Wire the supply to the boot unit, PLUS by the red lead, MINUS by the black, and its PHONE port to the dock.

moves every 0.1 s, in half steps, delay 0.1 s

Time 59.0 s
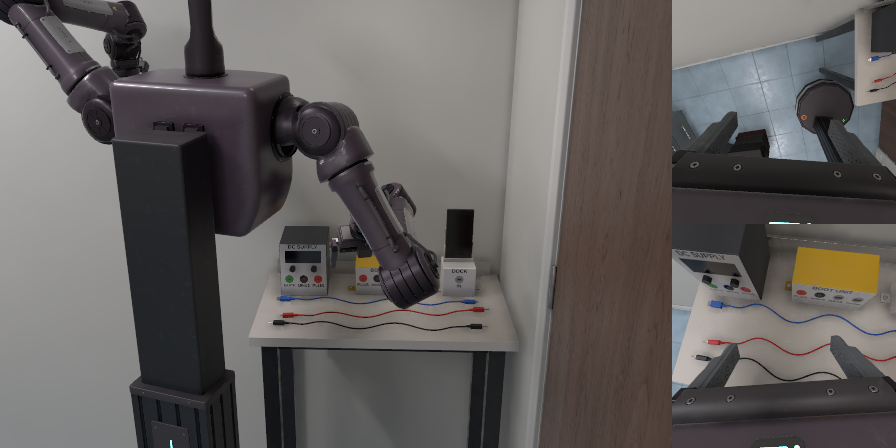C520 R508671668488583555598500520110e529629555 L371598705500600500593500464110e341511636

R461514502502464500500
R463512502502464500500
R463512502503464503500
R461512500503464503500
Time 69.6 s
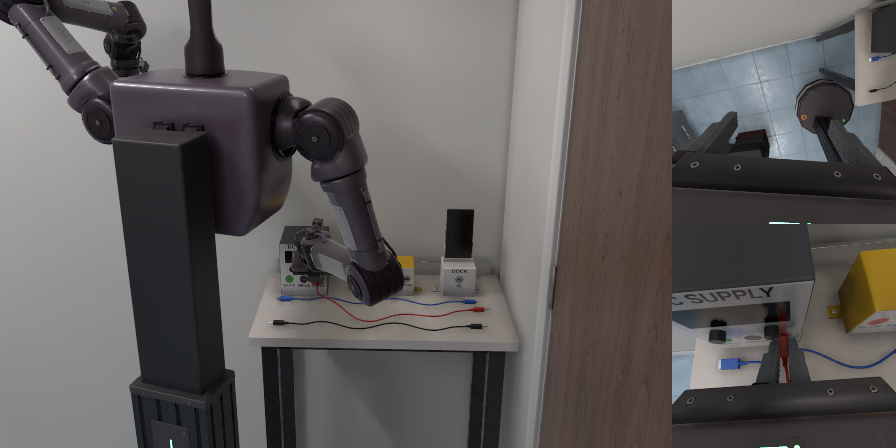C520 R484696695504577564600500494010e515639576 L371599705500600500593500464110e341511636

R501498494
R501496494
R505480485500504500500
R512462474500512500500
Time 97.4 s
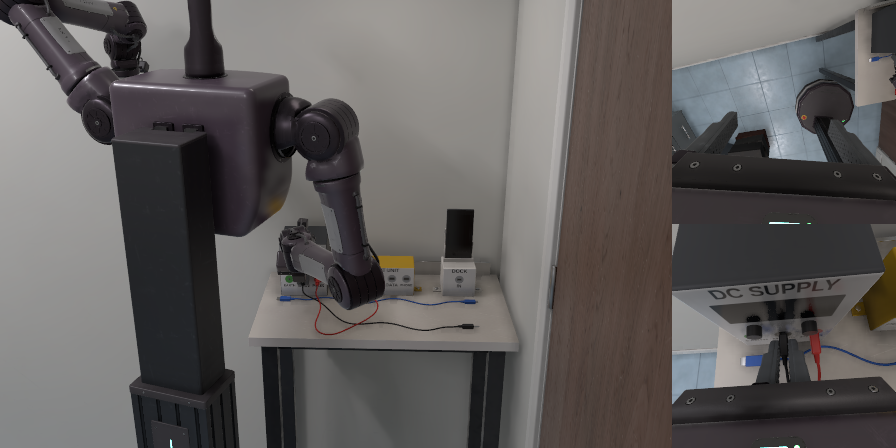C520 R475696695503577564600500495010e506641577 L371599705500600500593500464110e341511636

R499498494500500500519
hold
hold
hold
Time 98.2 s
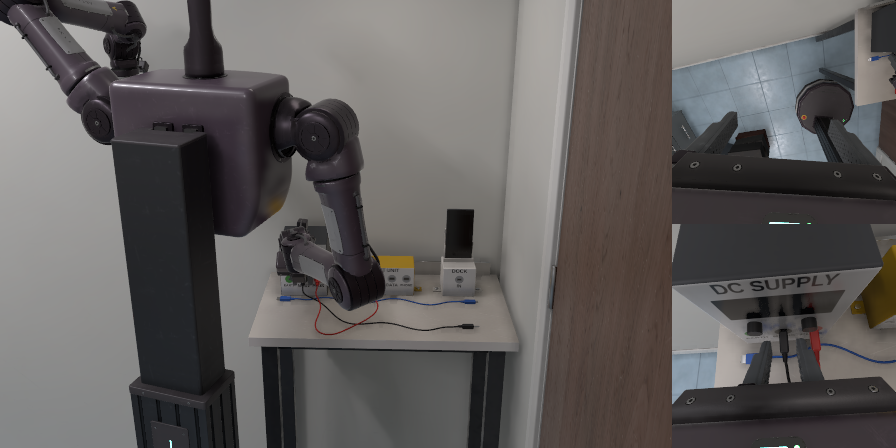C520 R474695694503577564600500495029e506641576 L371598705500600500593500464110e341511636

R518456461500510500500
R539454451500522500500
R557464453500530500497
R568482461500534500500
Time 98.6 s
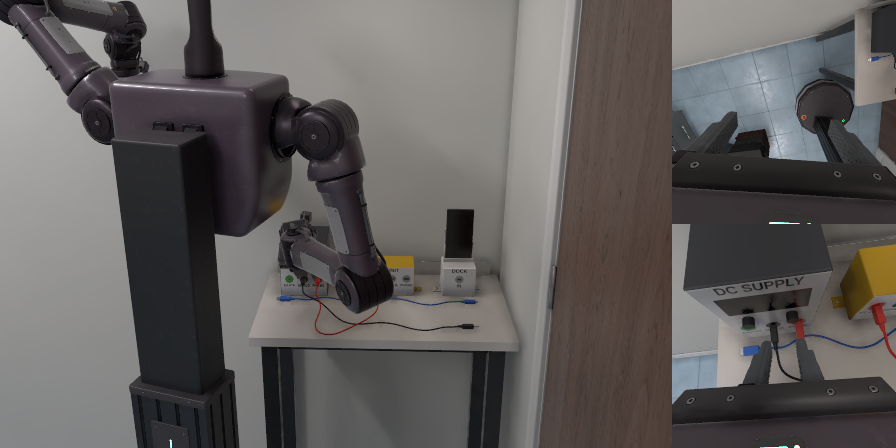C520 R480686686510577563599500484029e512639569 L371598705500600500593500464110e341511636

R572494468500538500500
R574498471500538498500
R574500471500538498500
R574500471500538500500
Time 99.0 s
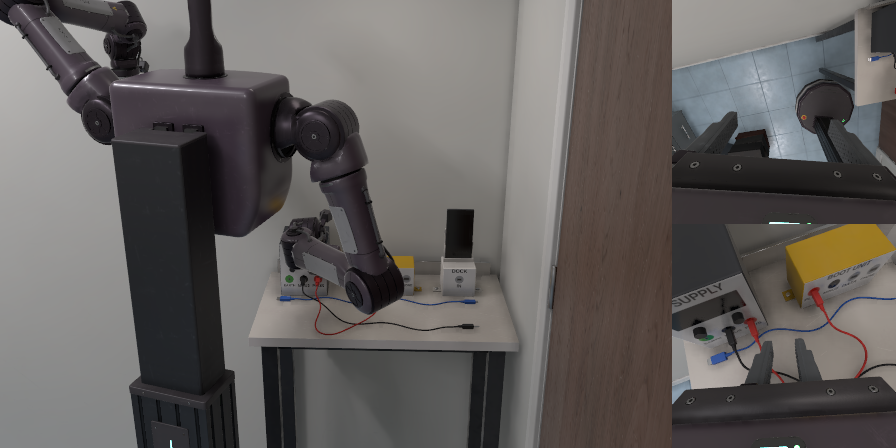C520 R496685679527577558590500457026e515638568 L371599705500600500593500464110e341511636

R572500468500538500500
R572500468500538498500e512496513
R572498468500538498500e511498517
R572500468500538500500e505500515
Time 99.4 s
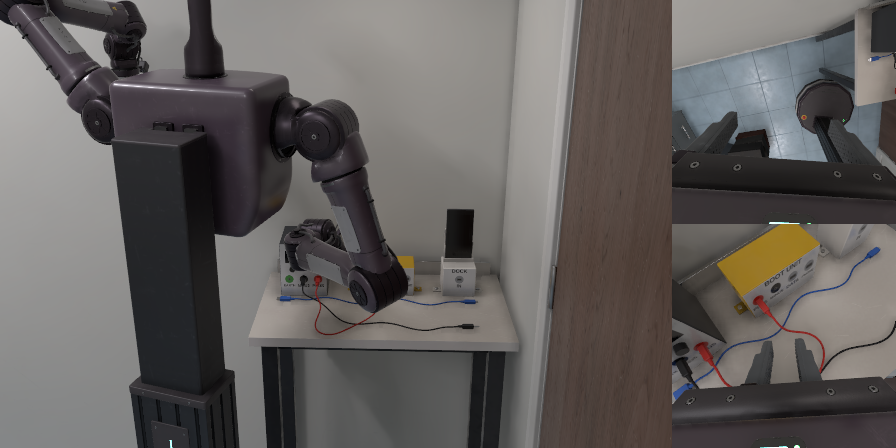C520 R510685673541577550577500436026e516638569 L371598705500600500593500464110e341511636

R570500468500538500500
R570498468500536500500
R570498468500536500500e488504516
R570498470500538500500e445516509
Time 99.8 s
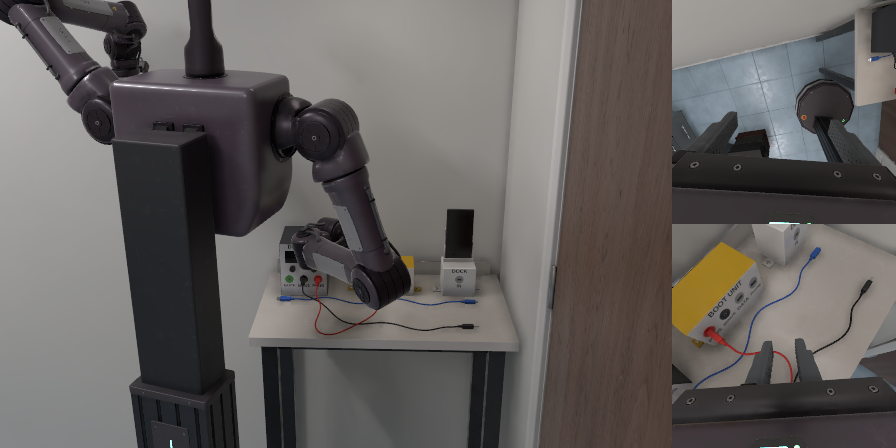C520 R527685666554577534553500415026e517638572 L371599705500600500593500464110e341511636

R568498469500538500500e405524506
R569502464498538498500e397520513
R569502462498538498500e411512526
R569500464500538500500e427504538
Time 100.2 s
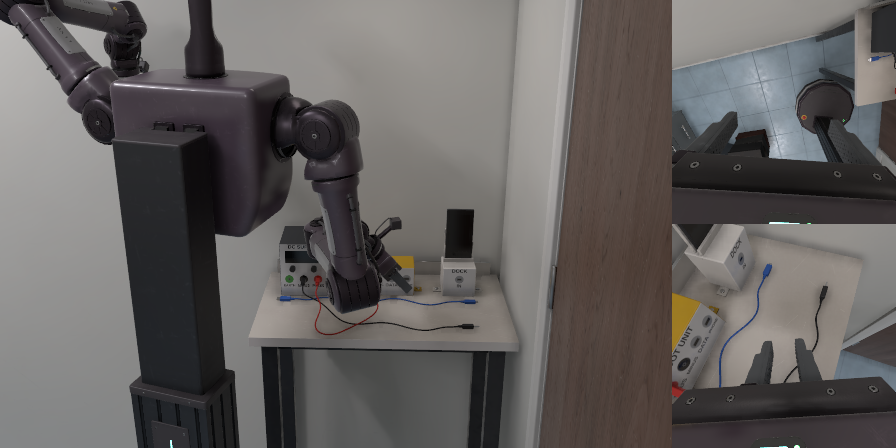C520 R542685659562577517527500404026e497642574 L371599705500600500593500464110e341511636

R573504466500536500500e441500545
R578510470500532498500e454496554
R577518475498526498500e468494555
R571524484500518500500e495494544
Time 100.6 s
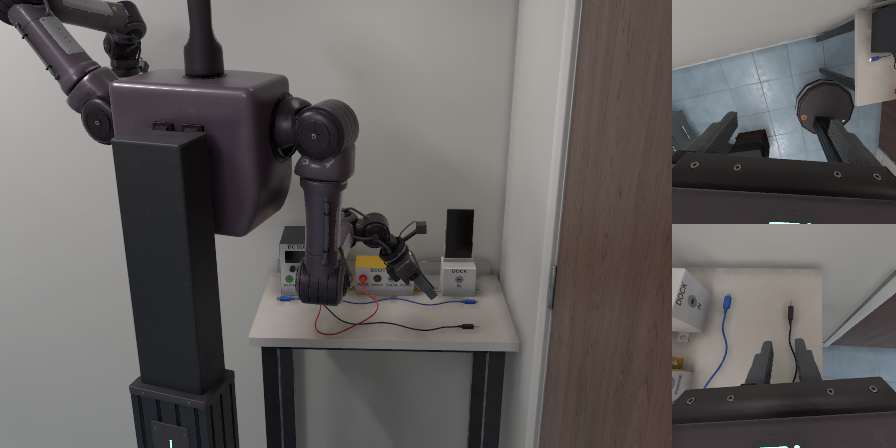C520 R556686653564577502504500400026e488642582 L371599705500600500593500464110e341511636

R561526492502512500500
R552524497
R535518499
R515508499
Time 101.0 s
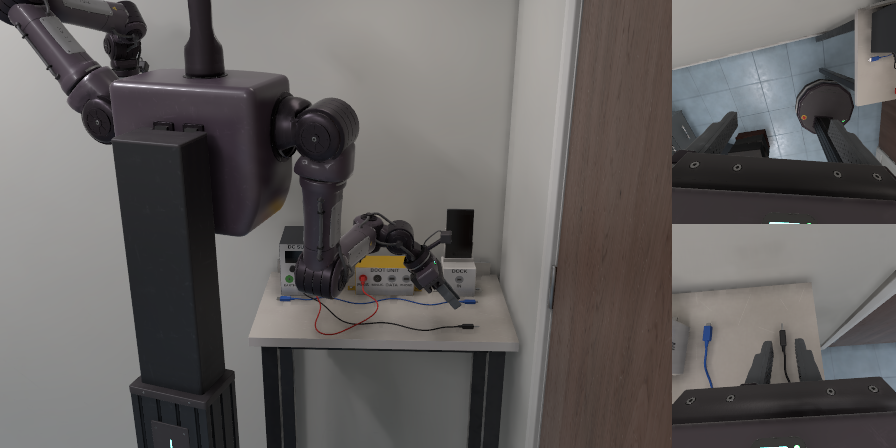C520 R571692651564577496493500400026e491641588 L371599705500600500593500464110e341511636

hold
hold
hold
R504516499
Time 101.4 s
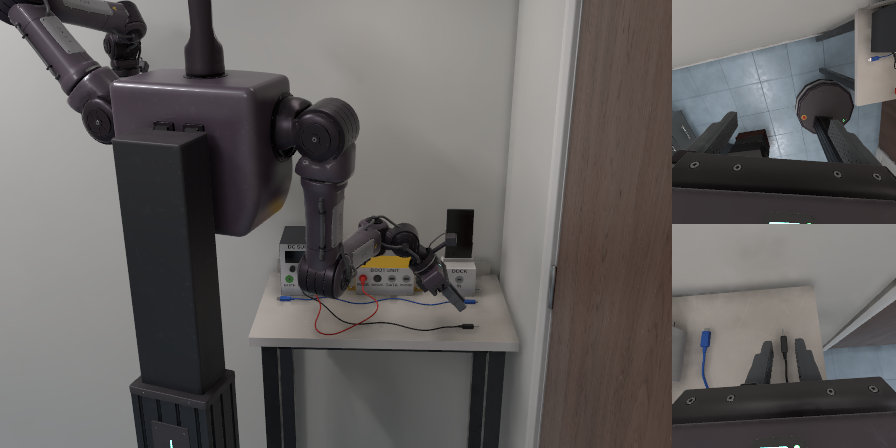C520 R571693651564577496494500400026e491641588 L371599705500600500593500464110e341511636

R510532500
R512540501
R510540500500500500500
R509536498
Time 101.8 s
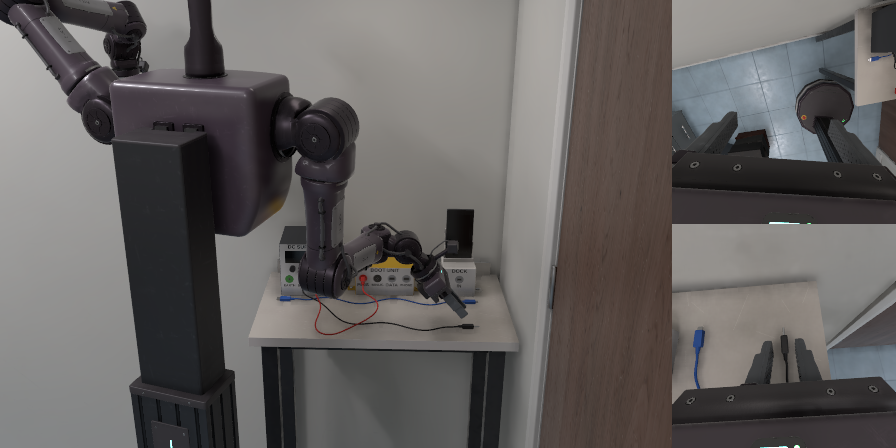C520 R573699652564577496494500400026e491641589 L371598705500600500593500464110e341511636

R509528498
R506522499
R505516497
R505508497
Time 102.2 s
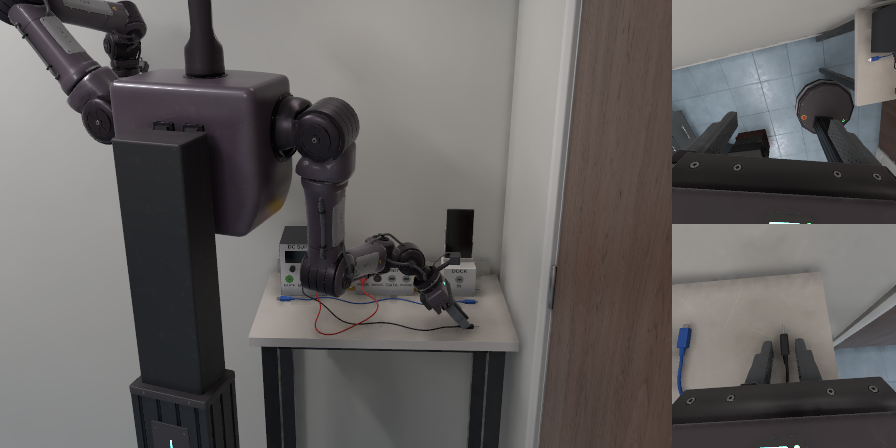C520 R575706652564577496494500400026e492641590 L371599705500600500593500464110e341511636

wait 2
R500498498500500500474
hold
R500500498
hold
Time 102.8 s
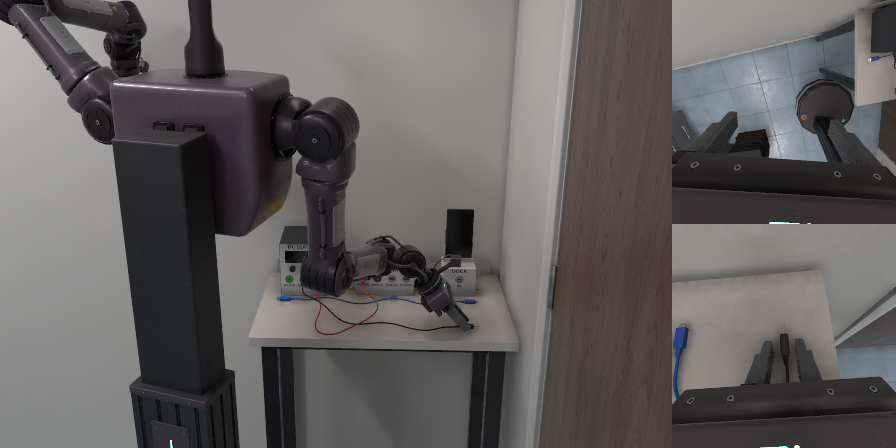C520 R575707652564577496494500400019e492641590 L371599705500600500593500464110e341511636

hold
hold
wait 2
R494476499500492500500
R485450501500484500500
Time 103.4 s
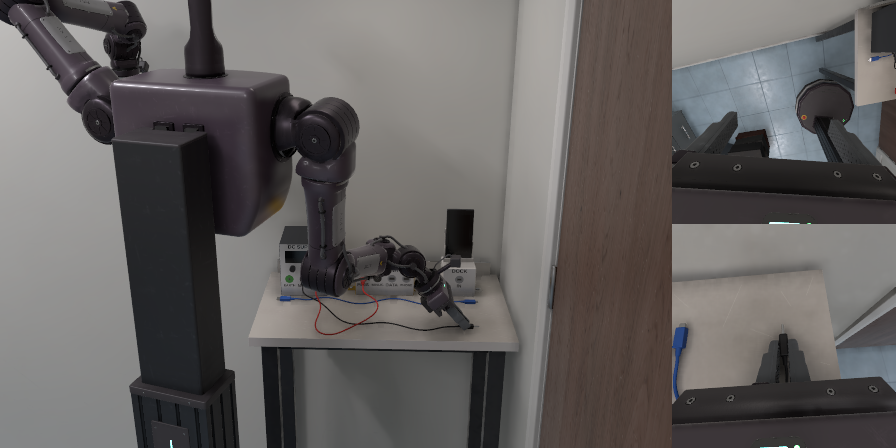C520 R575706652564577496494500400010e492641588 L371599705500600500593500464110e341511636

R473436500500476500500
R465434501500470500500e490504443
R459444501500466500500
R453456502500464500500
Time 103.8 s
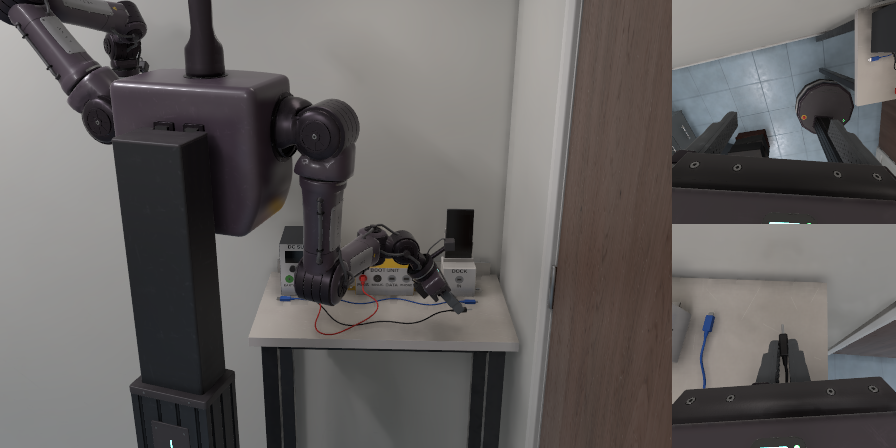C520 R568693653564577509514500401010e488642576 L371598705500600500593500464110e341511636

R449470501500464500500
R447478501500464500500
R444486502502464500500
R442492502502464500500
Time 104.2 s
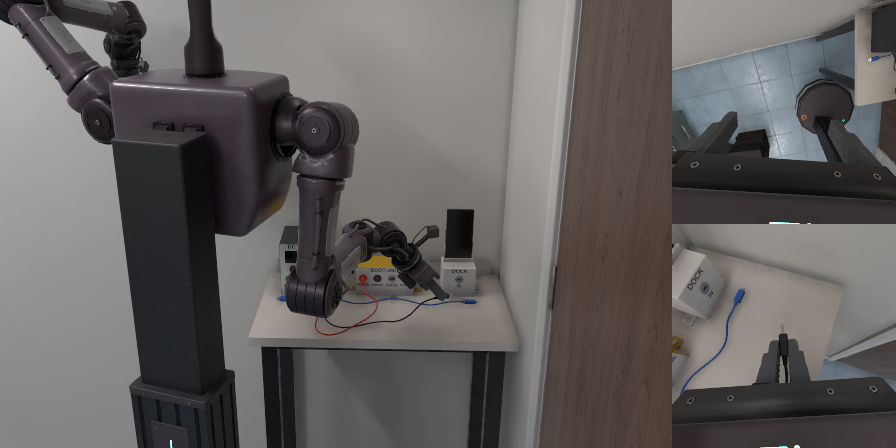C520 R558687653560577524538499407010e485641566 L371599705500600500593500464110e341511636

R440496504500464500500
R438500505500464500500
R438502505500464500500
R438504505500464500500
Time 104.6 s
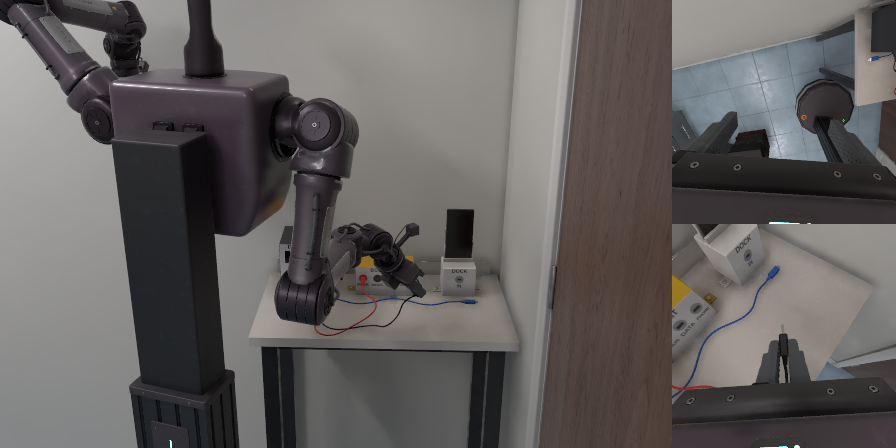C520 R543686655550577541564499423010e481636551 L371598705500600500593500464110e341511636

R441502506502466500500
R443502508502466502500
R450504514500464502500
R460506524500464500500
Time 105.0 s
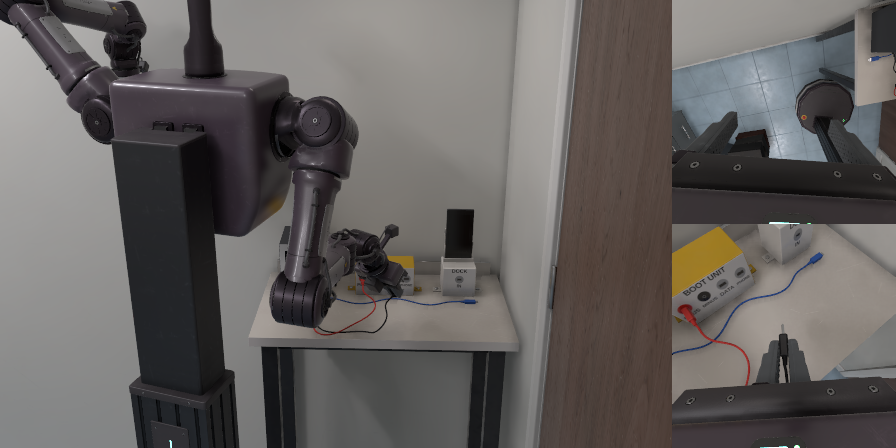C520 R530686657537577552582500443010e481633543 L371598705500600500593500464110e341511636

R470508537502464500500
R480508545502464500500
R487508550500464502500
R492510556500464502500
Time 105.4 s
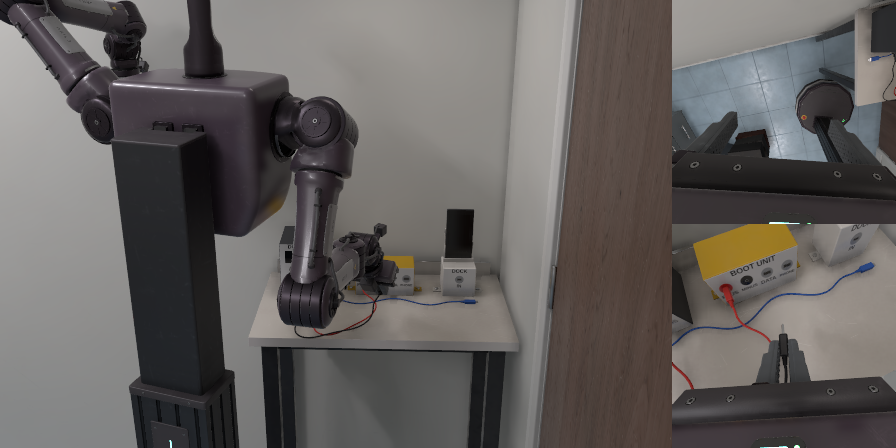C520 R524688666522576561594499467010e486636547 L371599705500600500593500464110e341511636

R494514558500466500500
R496518558500470500500
R497524551500478500500
R501528543
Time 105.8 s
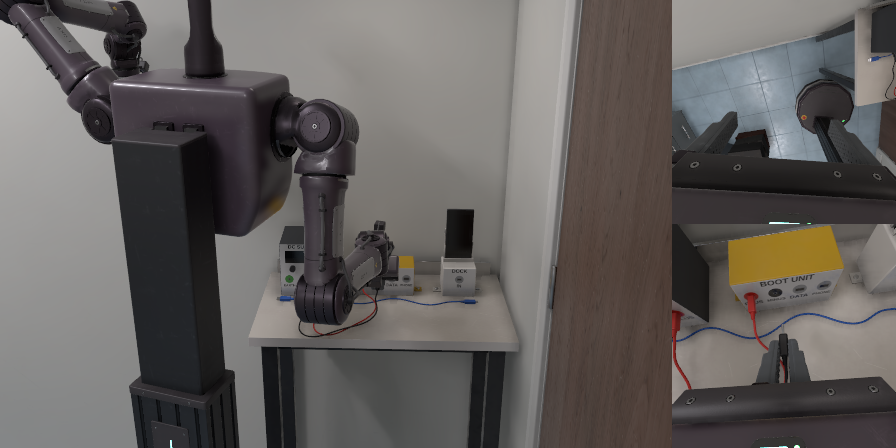C520 R522691678508577564599499488010e491639557 L371599705500600500593500464110e341511636

R502520537
R504508531502498500500
R501502516
R501500504500500500500
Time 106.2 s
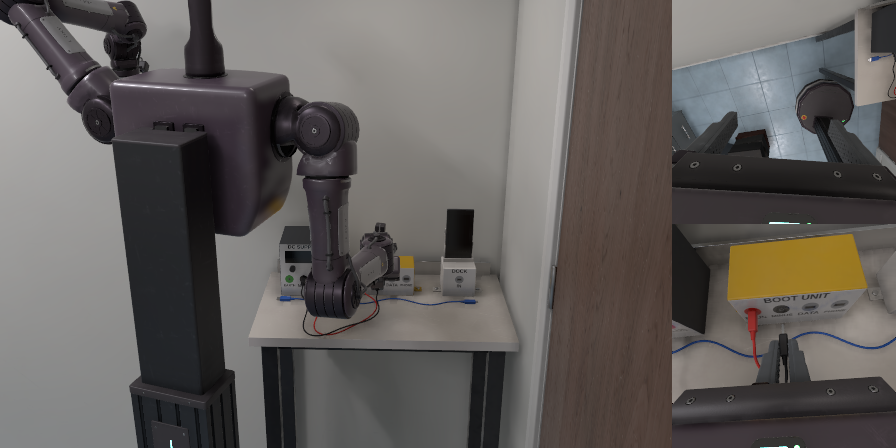C520 R523696687504576564600500494010e495641566 L371599705500600500593500464110e341511636

R500498498
hold
hold
hold
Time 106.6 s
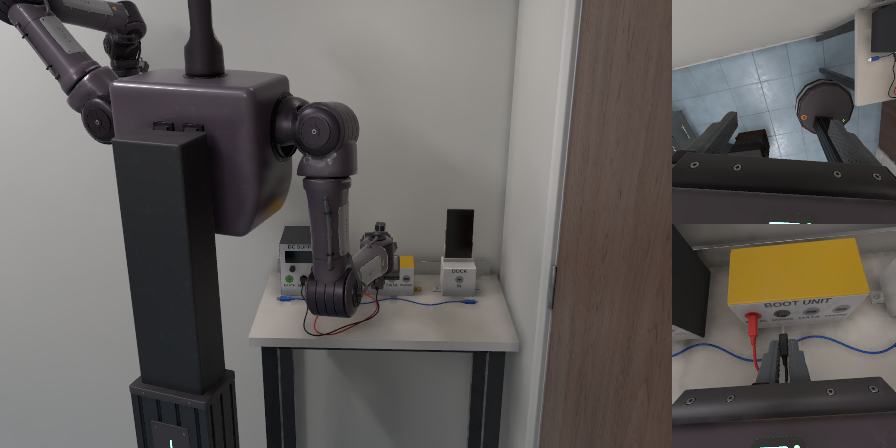C520 R523696687505577564600500493010e495641566 L371598705500600500593500464110e341511636

R502498509
R504498521
R503498523
R502498519
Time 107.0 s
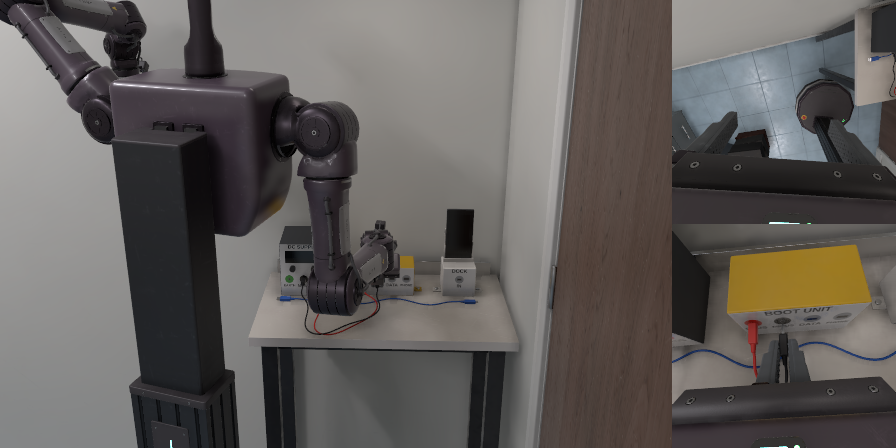C520 R523696691504577564600500494010e496642569 L371598705500600500593500464110e341511636

R502496519
R503498525
R503500523
R503500523
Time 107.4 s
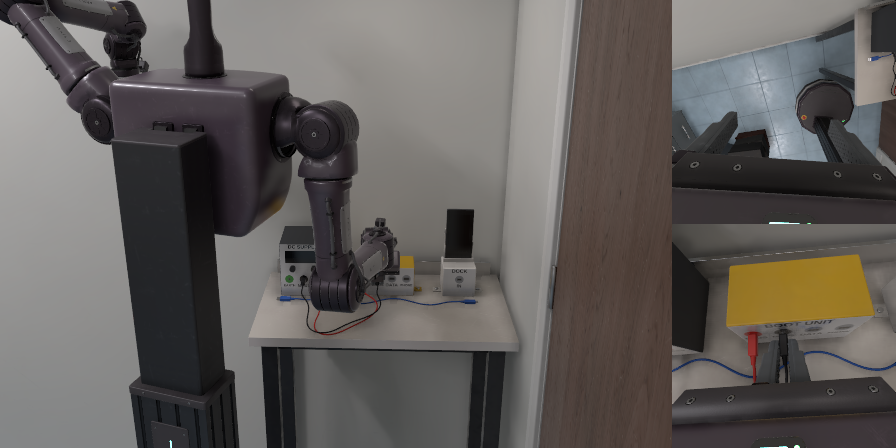C520 R523696694504577563600500494010e497642574 L371598705500600500593500464110e341511636

hold
R503500517
hold
hold
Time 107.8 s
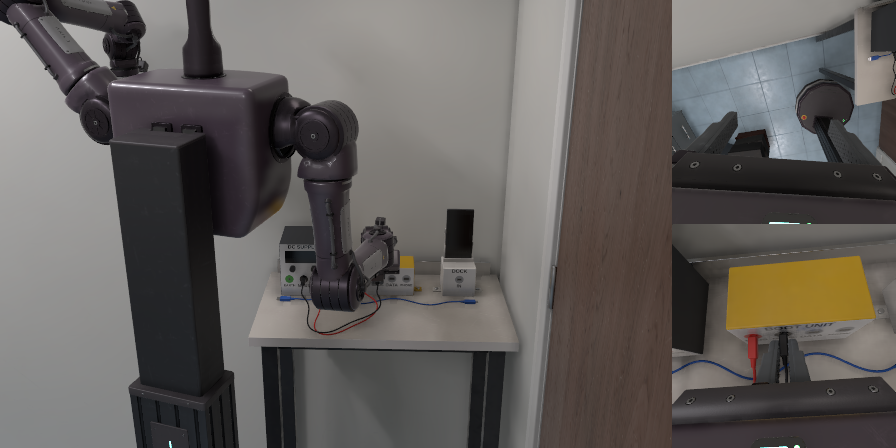C520 R523696694504578563600500493010e497642574 L371598704500600500593500464110e341511637

R502500519
R503500523
hold
hold
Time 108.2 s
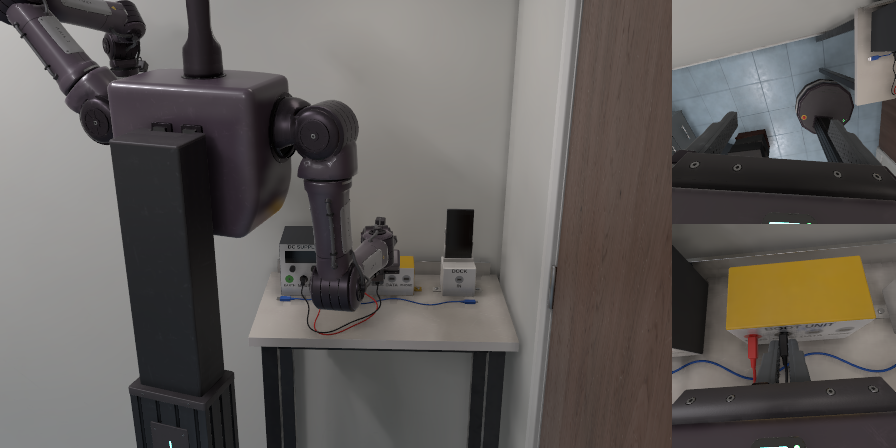C520 R523696694504578562600500493010e497642575 L371598704500600500593500464110e341511637

hold
R503500517
R502500509
R502500500
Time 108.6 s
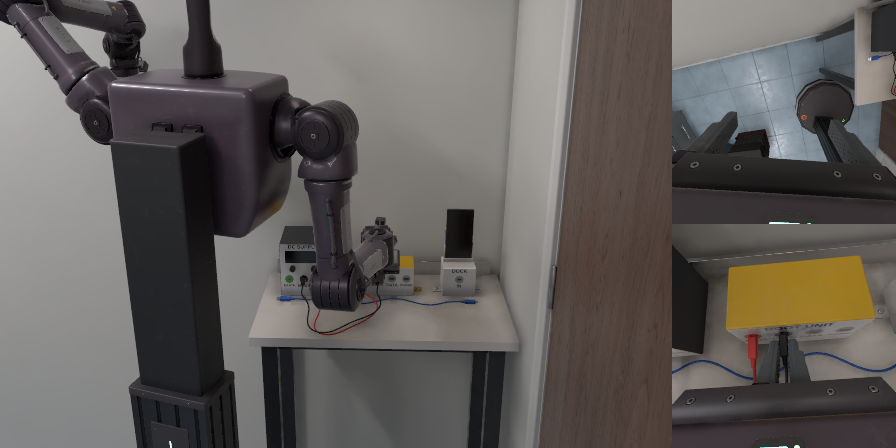C520 R523696694505578563600500493010e497642575 L371598704500600500593500464110e341511637

R501500496
R499500494
hold
hold
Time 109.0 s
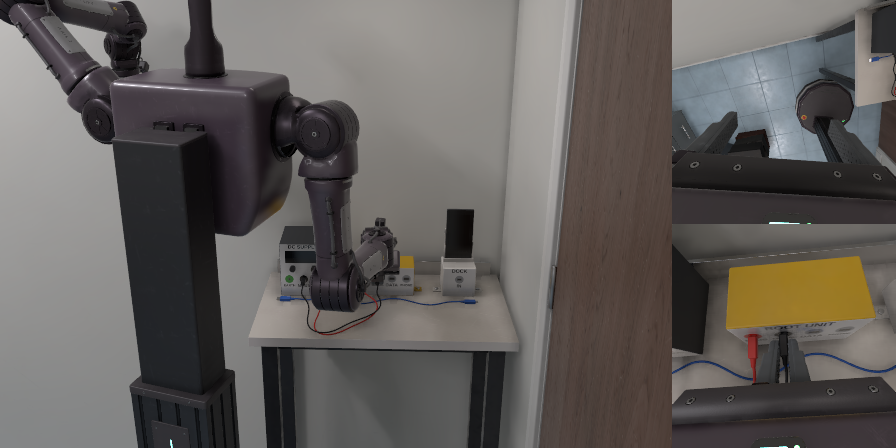C520 R523696694505577564600499493010e497642573 L371599705500600500593500464110e341511636

R499498496500500502519
hold
hold
hold
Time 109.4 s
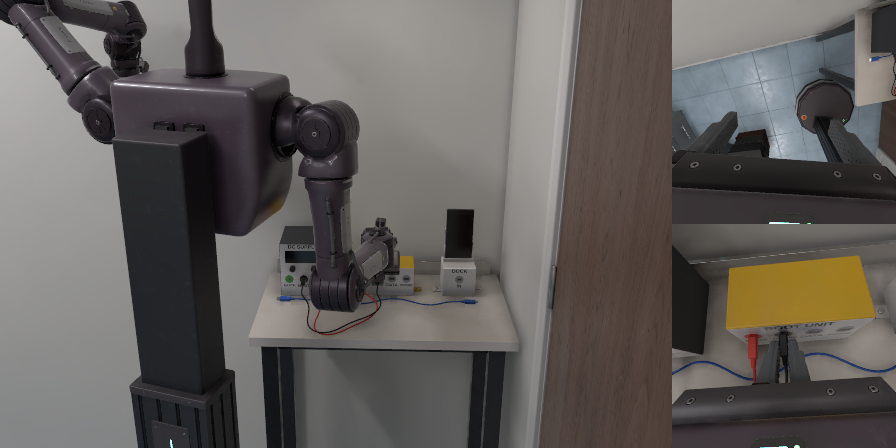C520 R523696694504577564600500493010e497642573 L371599705500600500593500464110e341511636

hold
hold
R504488491500502500500
R509468477502508498500
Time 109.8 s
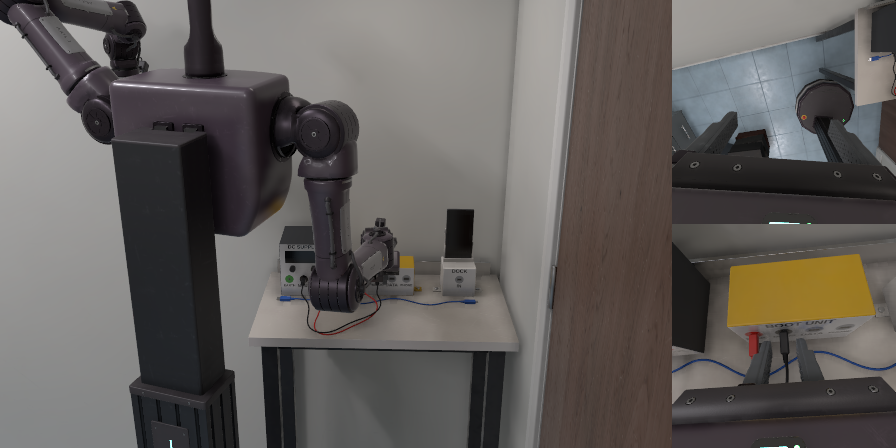C520 R523695693505577564600500493029e496642572 L371598705500600500593500464110e341511636

R521456468502518498500
R540454466502526500500
R559464472502532500520
R571482482502536498500
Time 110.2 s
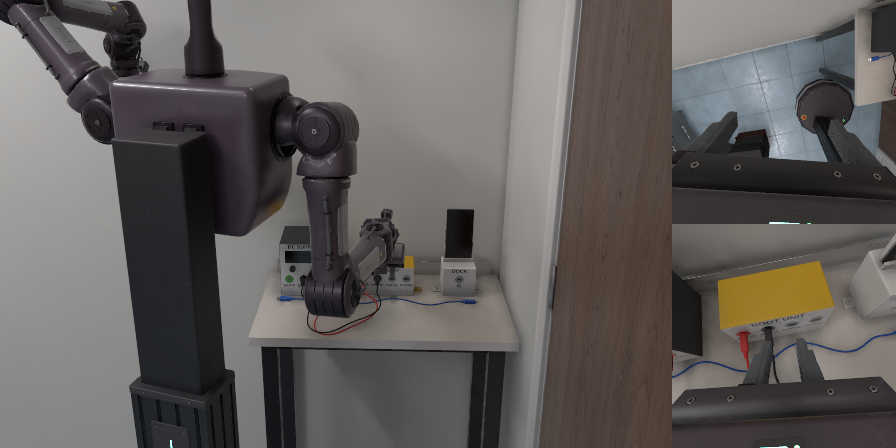C520 R531686687517576563597500475029e494641566 L371598705500600500593500464110e341511636

R577494492502538498500
R581498495504538499500
R581498493504536499500
R579498492503536497500
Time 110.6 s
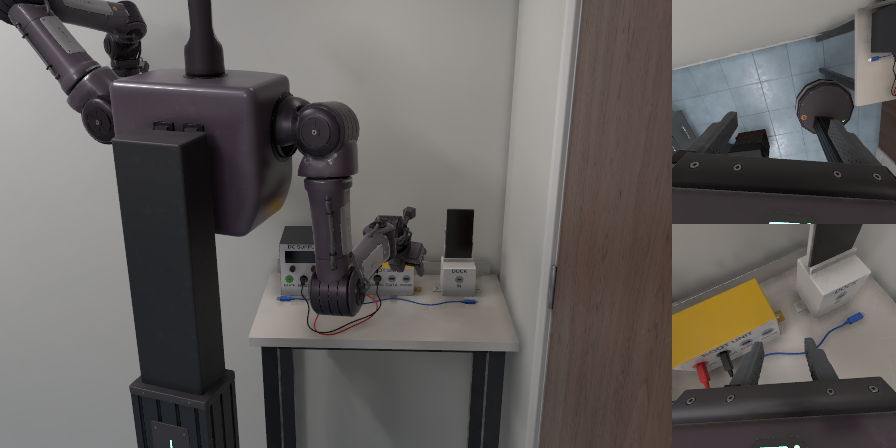C520 R549685686534574558586500449049e497641569 L371599705500600500593500464110e341511636

R579500492503538497500
R577502492502538498500
R577506492502536498500
R575514491501536496500
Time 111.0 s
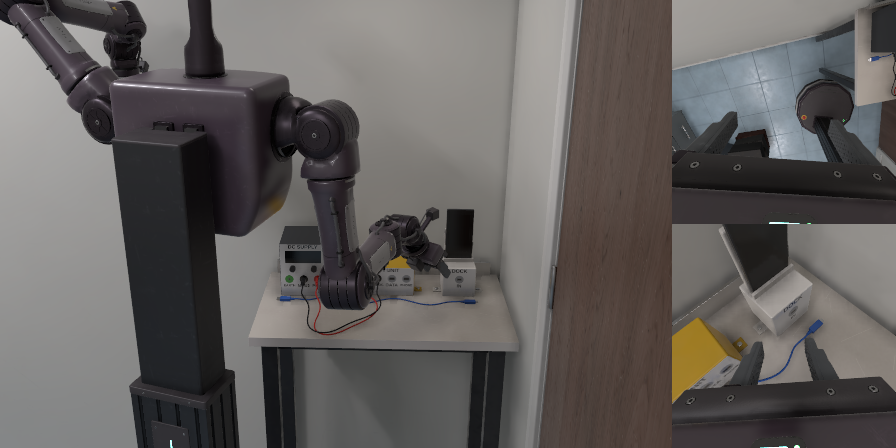C520 R566686684550573547568500427049e502641576 L371598705500600500593500464110e341511636

R570520490501536496500
R559524490502532498500
R547524492502526498500
R534518493500520498500
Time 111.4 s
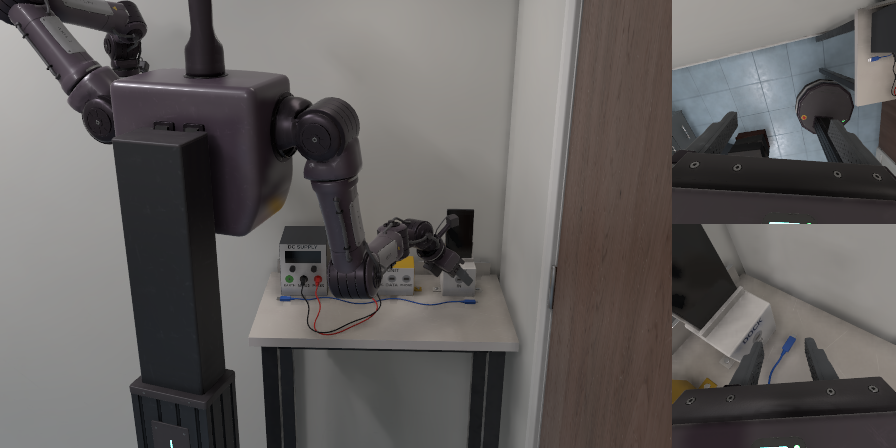C520 R578691683560571535550500414049e505641583 L371599705500600500593500464110e341511636

R522512494500514498500
hold
hold
hold
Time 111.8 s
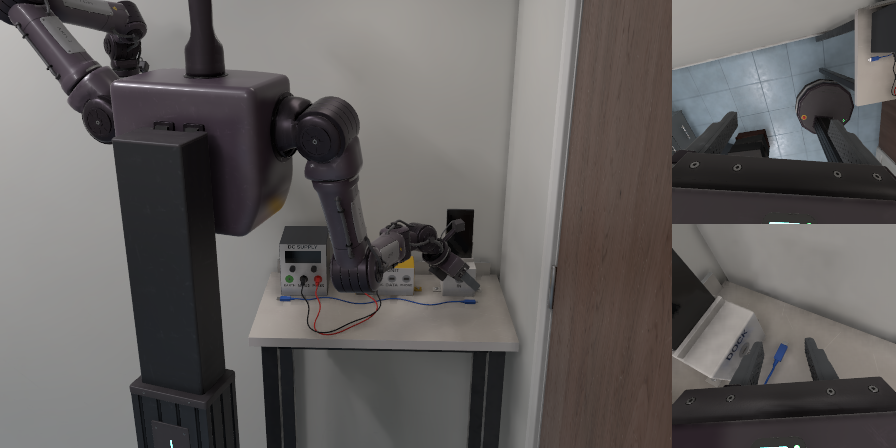C520 R582693682564571530543500410049e506640588 L371599705500600500593500464110e341511636

hold
R504516501
R508532502500502500500
R510538502
R510540502500502500500
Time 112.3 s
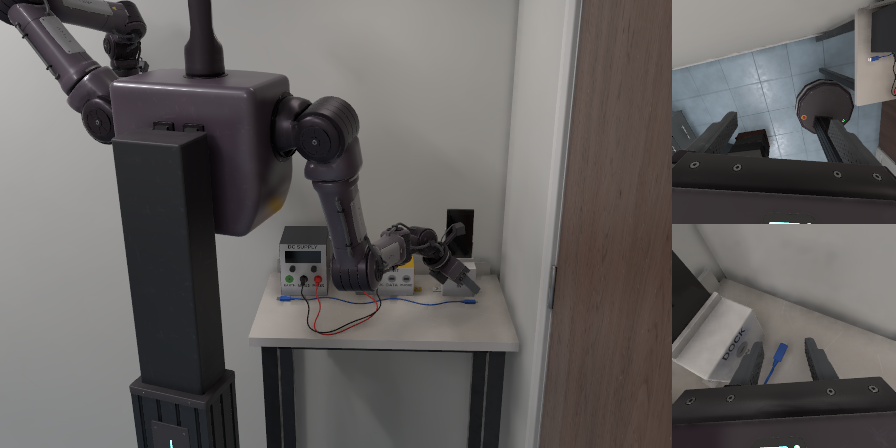C520 R583697683564571530542500409049e507639591 L371598705500600500593500464110e341511636

R507536504
R506530501
R506520499
R504514499
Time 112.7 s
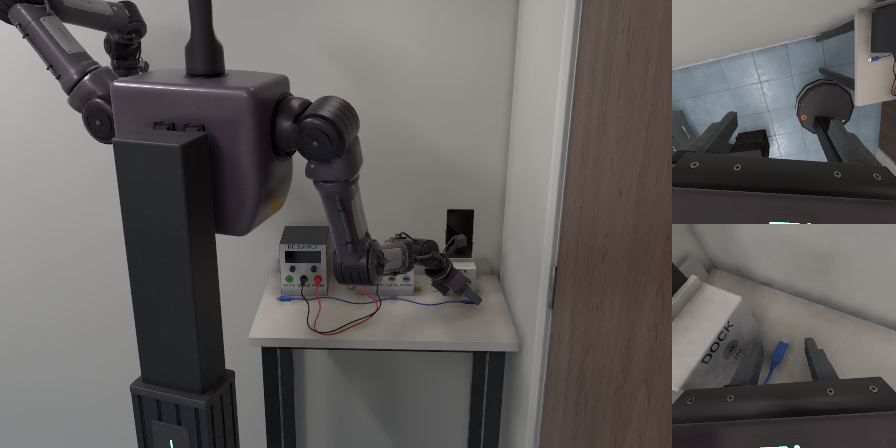C520 R584704684565571529542500409049e507638594 L371599705500600500593500464110e341511636

R502508498
hold
hold
R500500498500502500460
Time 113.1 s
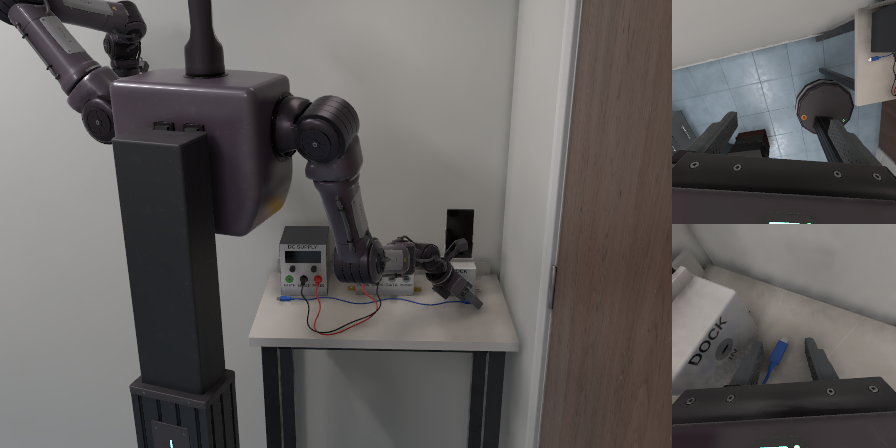C520 R585707684565571529542500409049e508638595 L371598705500600500593500464110e341511636

R500500498500502500460
R500500498500500500460
hold
hold
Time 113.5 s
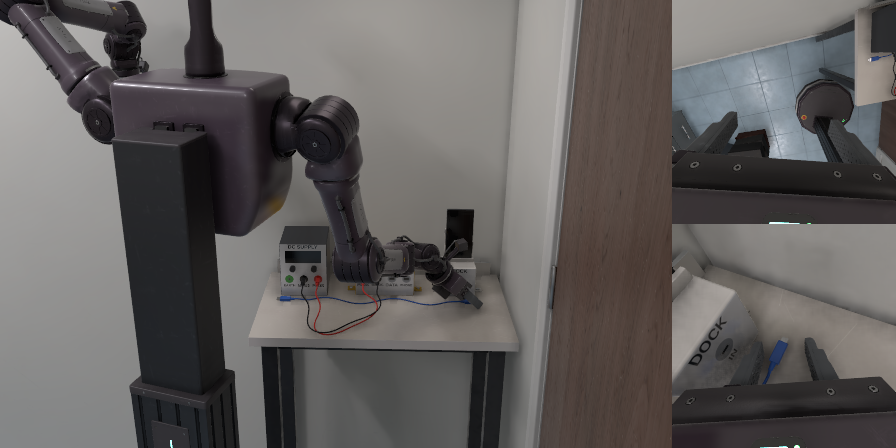C520 R585707684565570529541500409041e508638595 L371599705500600500593500464110e341511636

R501500496500500502460
hold
hold
hold
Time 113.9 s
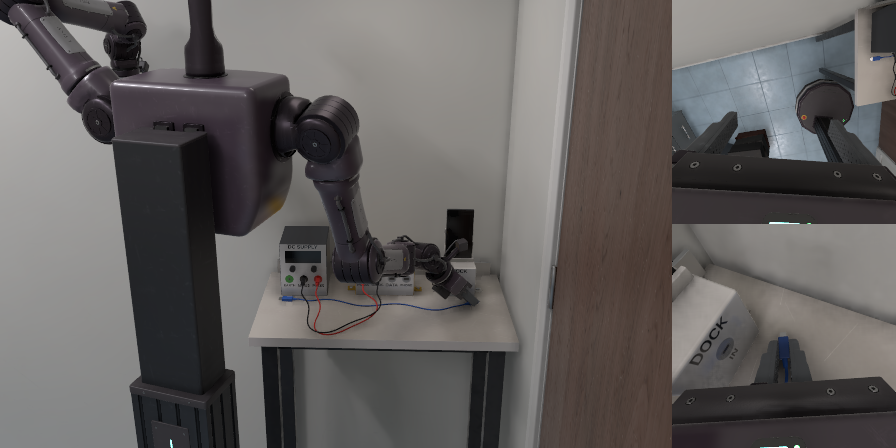C520 R585707684564571529542500409012e508638595 L371599705500600500593500464110e341511636

hold
R496474491
R490450481500498500500
R488438461500496498500
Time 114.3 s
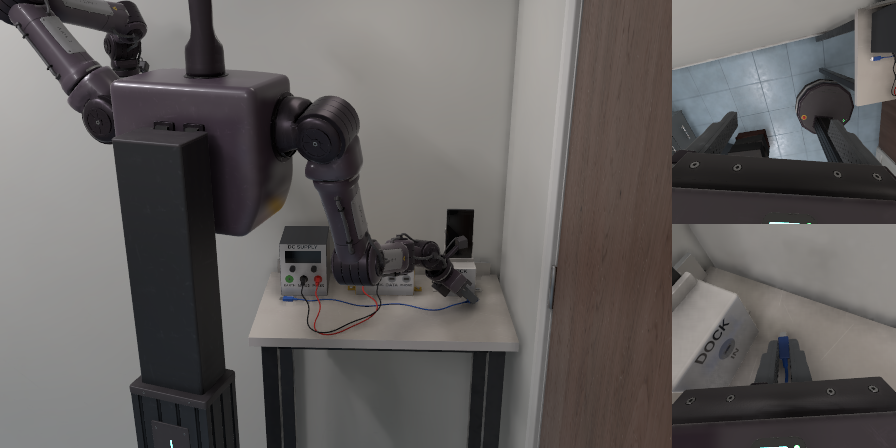C520 R584703683564571529542500409012e507639594 L371599705500600500593500464110e341511636

R489440436500496498500
R494458415500496500500
R500480406500496500500
R504494403500496500500
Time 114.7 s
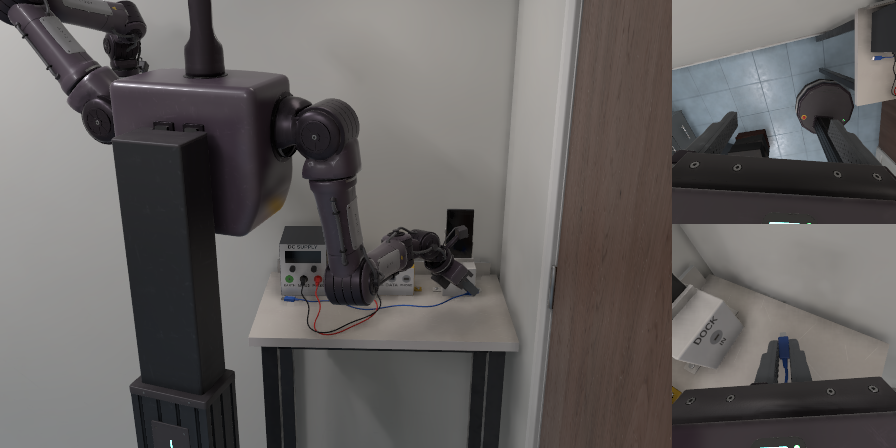C520 R581693668563571531544500410012e504641577 L371598705500600500593500464110e341511636

R504496403500496500500
R504496403500496500500
R504498403500496500500e474482421
R502498402502496500500e473478423
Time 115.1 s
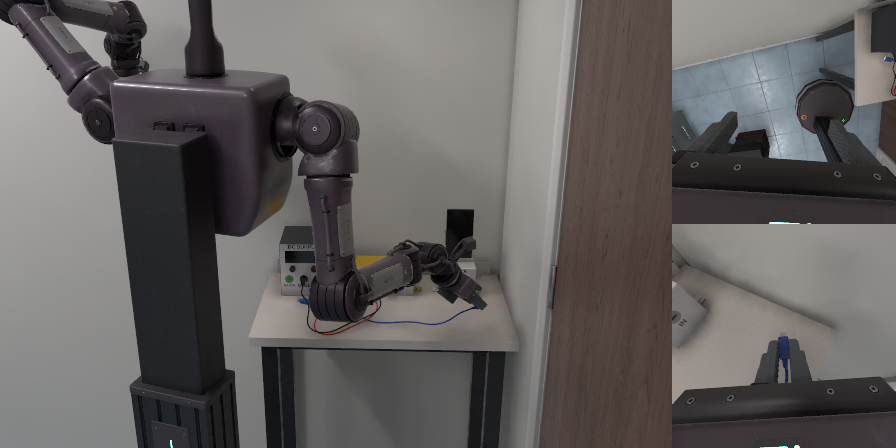C520 R582692647562571533547500412012e497640559 L371598705500600500593500464110e341511636

R502498402502496500500
R502498402500496500500
R504498405
R504498413500498500500
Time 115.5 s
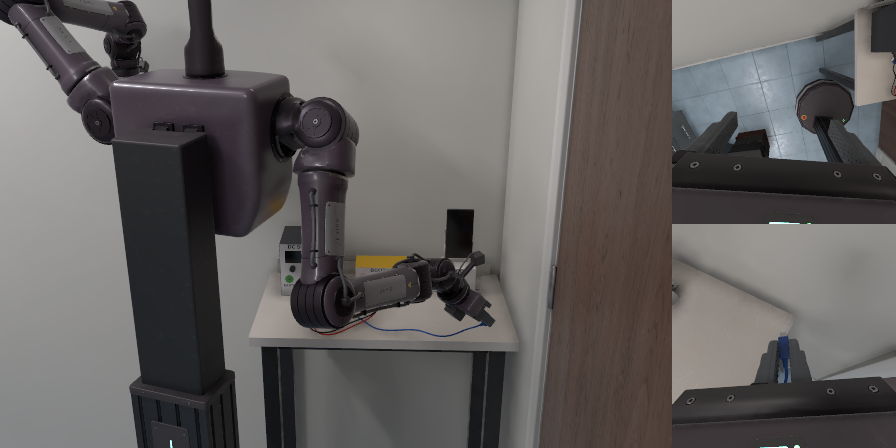C520 R583691623561571535550500413012e489632539 L371598705500600500593500464110e341511636

R504498425500496500500
R501498445
R500500463
R500500482
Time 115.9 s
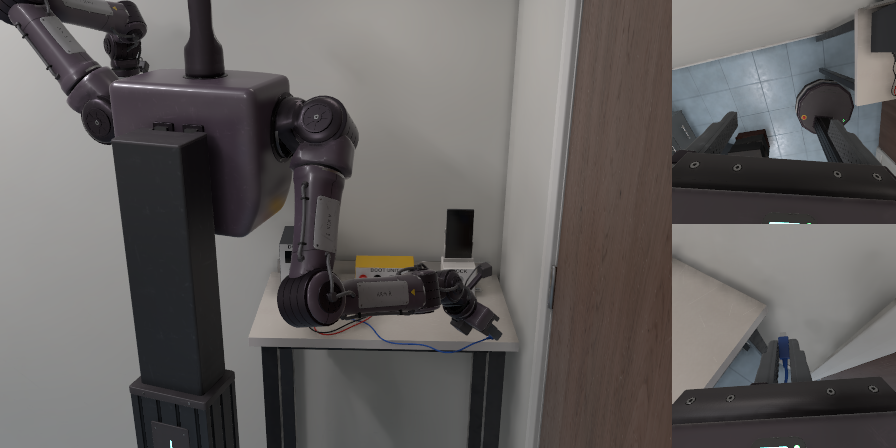C520 R583691611561571536552500414012e485628532 L371598705500600500593500464110e341511636

hold
hold
hold
hold
hold
